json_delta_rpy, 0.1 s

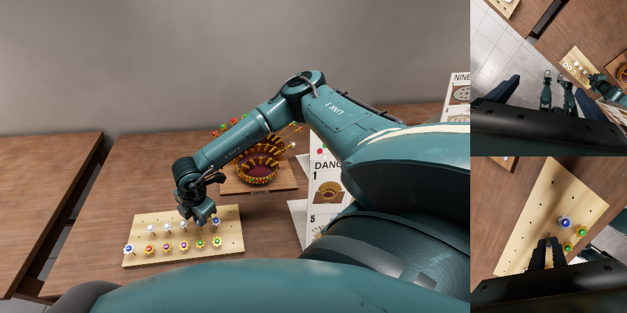R 379 -121 89, -2 2 -100, -96 -28 1, 14. L 449 201 484, 0 0 -100, 0 -100 0, 110. Base. Head -36 46. Camera 95 -47 638, 57 -41 -72, -58 -81 0

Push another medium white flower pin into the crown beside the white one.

{"right": {"position": {"x": -0.2, "y": 0.2, "z": 4.1}, "grip": 0.00}}
